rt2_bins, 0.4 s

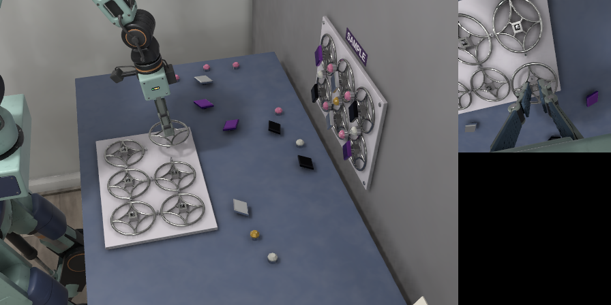R 421 101 80, 14 1 -99, -2 100 0, 18. Base. Camera 339 -1037 1010, 15 73 -67, 98 -22 -1

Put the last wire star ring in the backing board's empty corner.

0 125 127 120 128 128 127 231 128 128 128
